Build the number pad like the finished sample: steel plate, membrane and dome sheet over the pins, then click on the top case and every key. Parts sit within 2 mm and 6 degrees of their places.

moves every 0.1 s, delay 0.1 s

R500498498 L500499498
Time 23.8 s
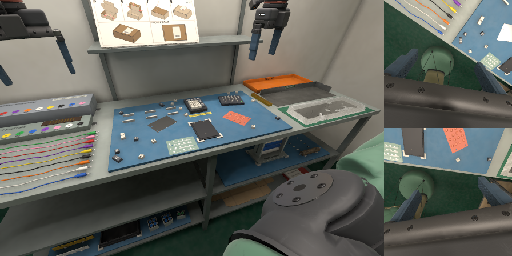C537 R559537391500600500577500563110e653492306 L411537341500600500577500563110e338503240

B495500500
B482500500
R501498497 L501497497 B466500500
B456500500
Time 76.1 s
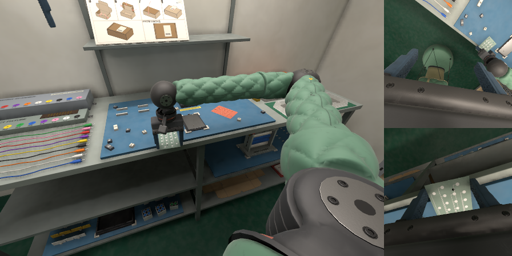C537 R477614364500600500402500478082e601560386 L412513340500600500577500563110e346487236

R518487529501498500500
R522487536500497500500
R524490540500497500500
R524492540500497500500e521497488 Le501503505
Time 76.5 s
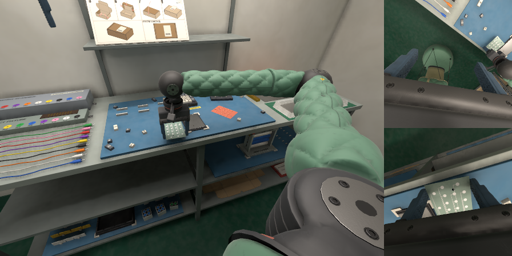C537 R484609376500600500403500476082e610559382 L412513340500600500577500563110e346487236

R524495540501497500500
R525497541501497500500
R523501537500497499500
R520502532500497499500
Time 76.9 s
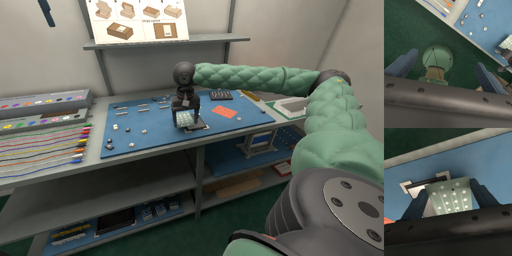C537 R493607390500600500404500472082e619558376 L411512340500600500577500563110e346487235

R514502524
R510502516501499500500
R505501507
R502499502
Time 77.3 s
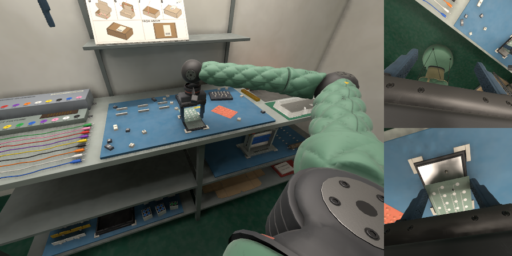C537 R500609403500600499405500469082e623559373 L411512340500600500577500563110e346487235

hold
hold
R501500493
R503501487
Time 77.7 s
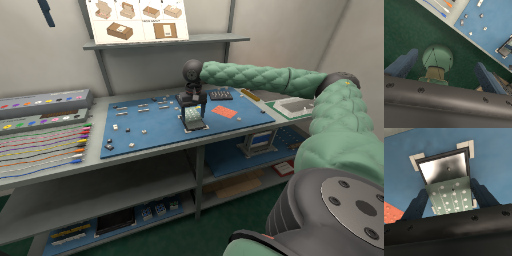C537 R501609404500600500405500468082e623559373 L411512340500600500577500563110e346487235

R505501483
R506500483500501500500
R505501485
R503501489
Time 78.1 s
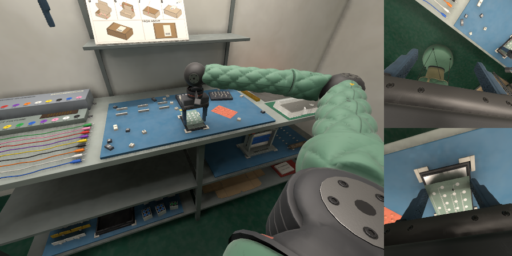C537 R503610398500600500405500469082e626559371 L411512340500600500577500563110e346487235

R501501493
R500502497
R500503499
R500504499
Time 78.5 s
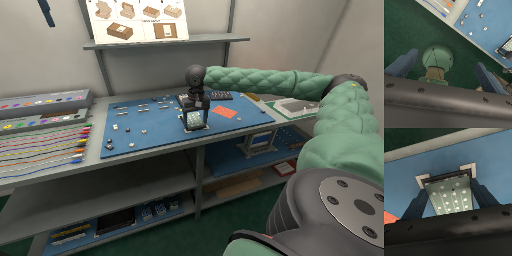C537 R503611396500600500405500469082e627559370 L411512340500600500577500563110e346487235

hold
R500501499500500500509
hold
hold
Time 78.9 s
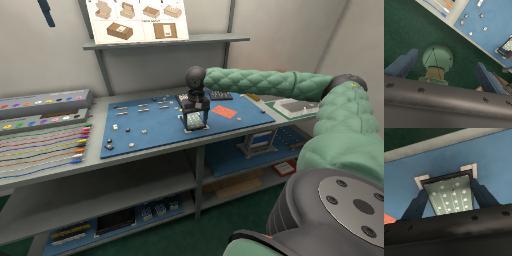C537 R503613396500600500405500469085e627560370 L411512340500600500577500563110e346487236

hold
R500497498
R500490498
R499484498
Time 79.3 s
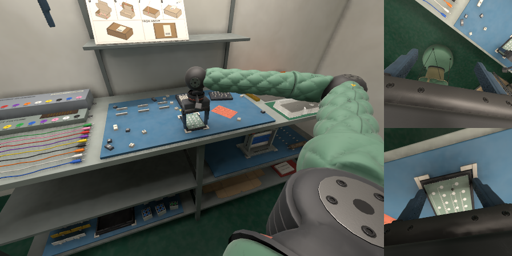C537 R504613396500600500405500469091e627560370 L411512340500600500577500563110e346487235

R499486499
hold
hold
hold
R506496504500511500503
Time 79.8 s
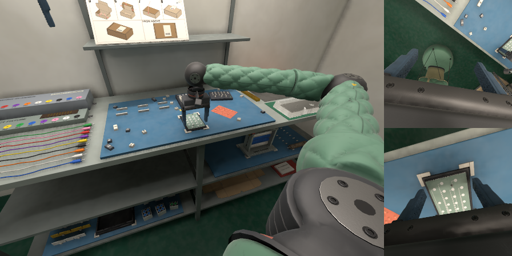C537 R503609396500600500405500469091e627559371 L411512340500600500577500563110e346487236

R513494509501523500500
R520492515501536500500
R523493518500543500500
R525493521500547500500
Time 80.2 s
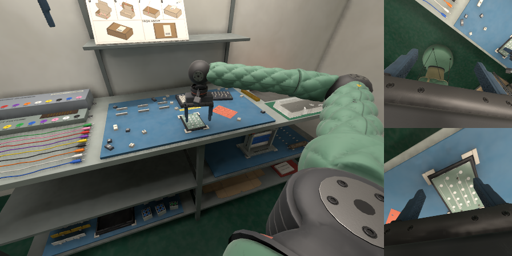C537 R508608400500600500400500497094e630559368 L411512340500600500577500563110e346487235

R525494521500546500500
R525494520500546500500
R525496520500546500500
R525497521501547500500
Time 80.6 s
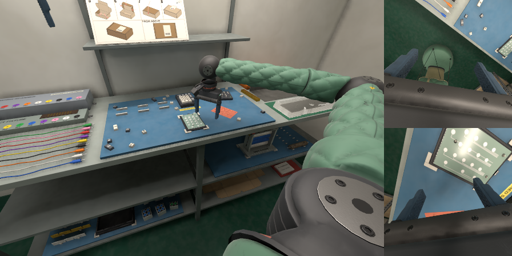C537 R518606409500600499419500559094e635559363 L411512340500600500577500563110e346487235

R525499521501547499500
R525501520500546499500
R525502520500546500500
R525503520501546500500
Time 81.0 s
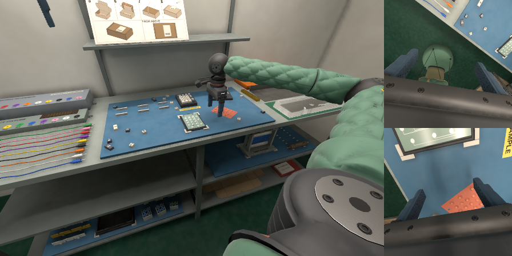C537 R527606417500600500465500594094e640559359 L411512340500600500577500563110e345487235

R525504520501546500500
R523504518500543500500
R520504516500538500500
R516504512500529500500
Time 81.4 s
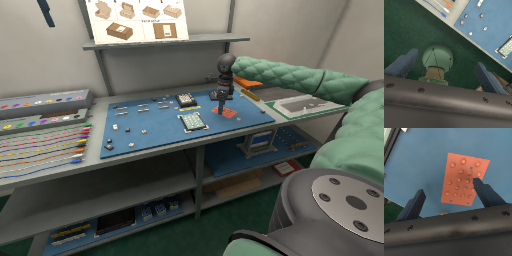C537 R538608426500600500536500593094e643559355 L411512340500600500577500563110e345487235

R511503508501520500500
R505501504501511500500
hold
hold
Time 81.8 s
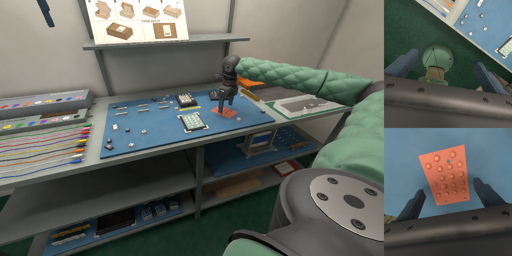C537 R543610430500600500564500577094e644558354 L411512340500600500577500563110e345487235

R500498498
R500499498
R499502499
R498506500
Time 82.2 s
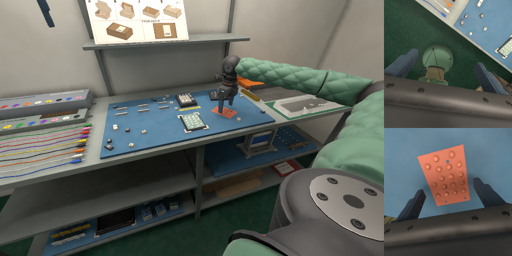C537 R543610430500600500564500577094e644558354 L411512340500600500577500563110e345487235

R498506501
R498505501
R499504500
R499505499
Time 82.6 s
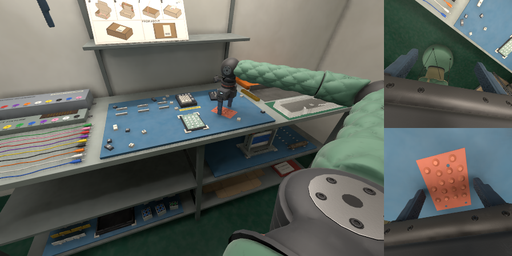C537 R542614431500600500564500577094e644559354 L411512340500600500577500563110e345487235

R500504498
R500502498
hold
hold
R500500499500500499489
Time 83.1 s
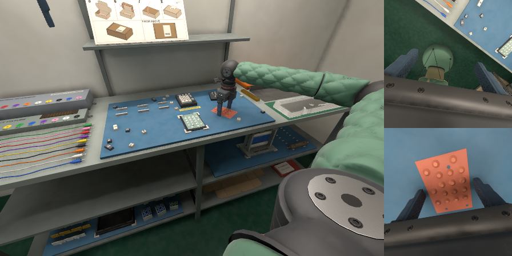C537 R542615431500600500564500577093e644559355 L411512340500600500577500563110e345487235

hold
hold
R501500499500500500500
R500500498500502500500
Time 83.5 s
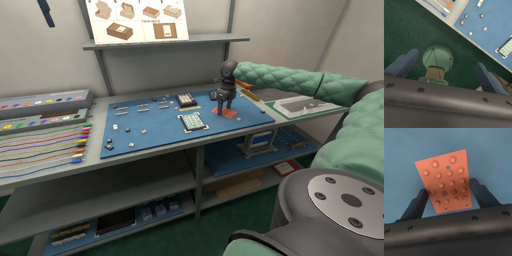C537 R542615431500600500564500577082e643559355 L411512340500600500577500563110e345487236

R498500496500507500500
R495500493500513500500
R492500491500518500500
R490500490500520500500
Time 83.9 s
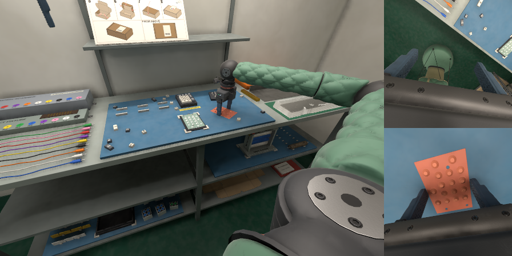C537 R542615431500600500568500573082e643559355 L411512340500600500577500563110e345487236

R489500491500519500500
R491500493500515500500
R493500495500511500500
R495500496500507500509
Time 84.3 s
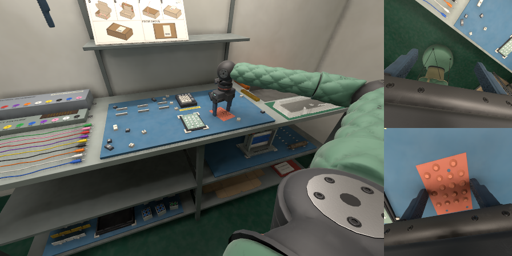C537 R538615428500600500585500553082e642559356 L411512340500600500577500563110e345487236

R497500498500504500500
hold
hold
R500497499
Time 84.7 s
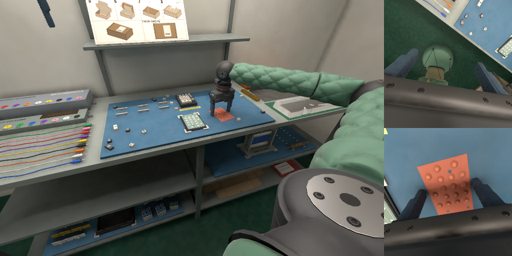C537 R537615427500600500589500545091e642559357 L411512340500600500577500563110e345487236

R500491499
R496486505500500500461
R491485515
R486490524
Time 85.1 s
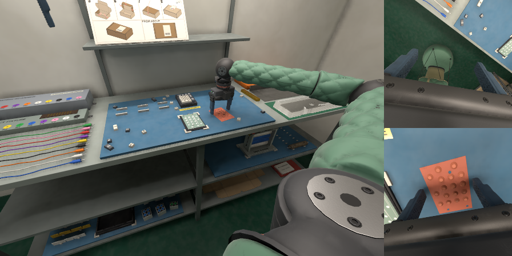C537 R536612428500600500589500545083e641559357 L411512340500600500577500563110e345487235

R483494532
R484498531
R488500523
R493500513501500500500
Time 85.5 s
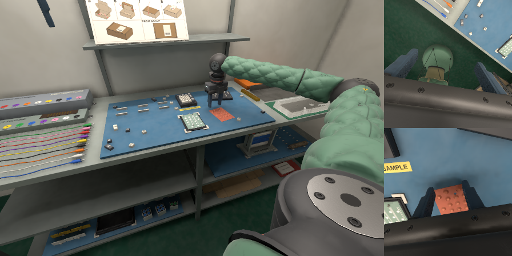C537 R530611440500600499589500545052e633561365 L411512340500600500577500563110e346487235

hold
hold
hold
hold
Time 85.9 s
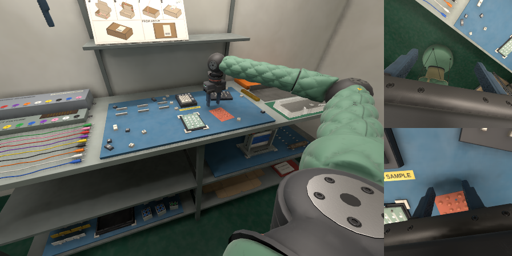C537 R528611443500600500589500545052e630562367 L411512340500600500577500563110e345487235

hold
R500501497500499500500
R502503495
R502504494500498500500
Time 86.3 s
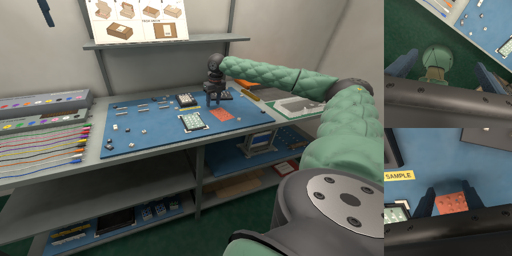C537 R528612442500600500589500546052e630562367 L411512340500600500577500563110e346487235

R502503495
R501503496
R501504498
R500504499
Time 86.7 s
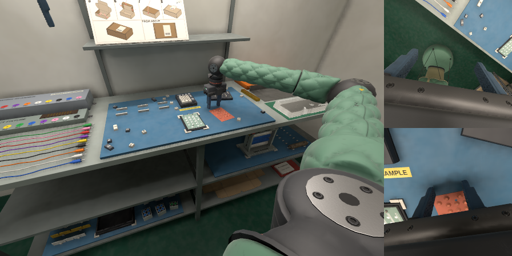C537 R529614441500600500588500547052e631562366 L411512340500600500577500563110e345487235

R500503499
R501500496
R503500494500501500500
R506500491500504500500
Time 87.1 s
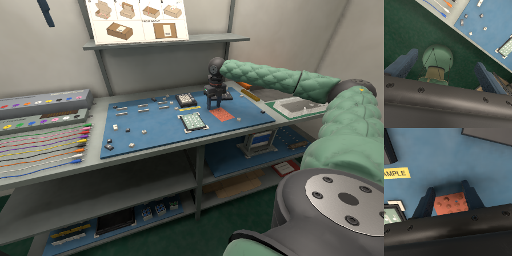C537 R529615441500600500588500547052e632562366 L411512340500600500577500563110e345487235

R510500488500508500500
R515500484500512500500
R517500481500514500500
R517500479500516500500
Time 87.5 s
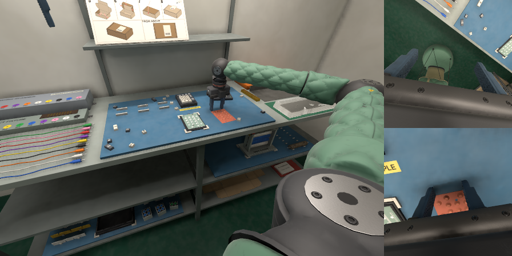C537 R533615437500600500592500538052e636561363 L411512340500600500577500563110e346487235

R515500478500515500500
R511500477499510500500
R507500476
R503500474500498500500
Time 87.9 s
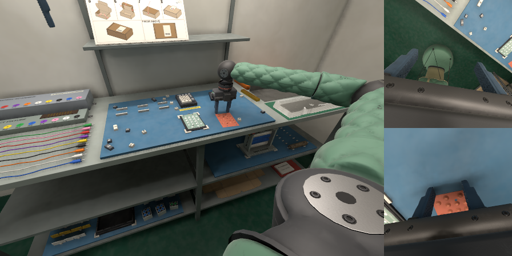C537 R539615428500600500598500519052e643559356 L411512340500600500577500563110e345487236

R502500473500494500500
R501500475500493500500
R501500478500493500500
R501500483500495500500
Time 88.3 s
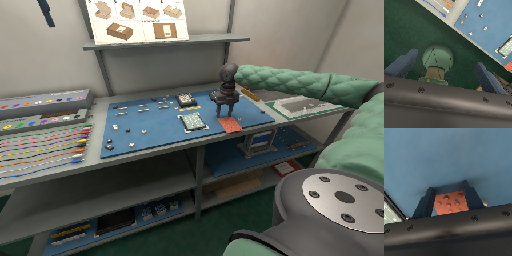C537 R540615418500600500597500526052e647558351 L411512340500600500577500563110e345487236

R500500487500496500500
R500500492
hold
R499495500
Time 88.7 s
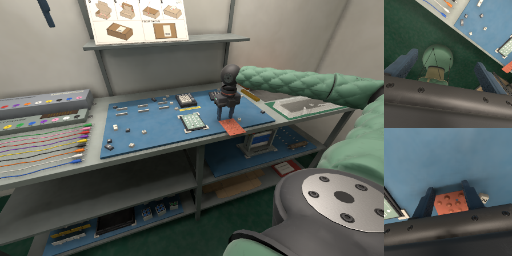C537 R540615414500600500595500530052e649557349 L411512340500600500577500563110e345487236

R499491502
R499489502
R500491498500500500540
R503492487500500500540e503502498
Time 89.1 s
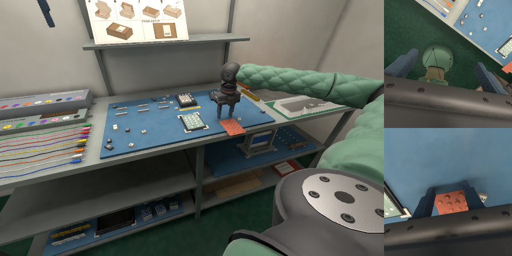C537 R540613415500600500595500531052e648557349 L411512340500600500577500563110e345487235

R507491476500500500540e508501491
R512491465500500500533e515499481
R514492458
R514496456
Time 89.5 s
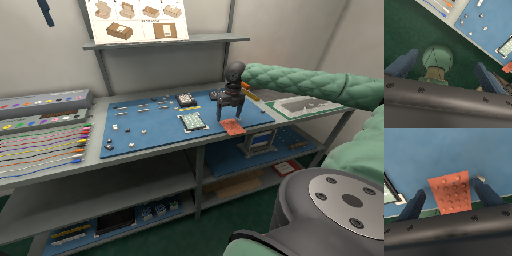C537 R543610405500600500595500531093e652556344 L411512340500600500577500563110e345487235

R512500460
R509502470
R506502479
R503501489
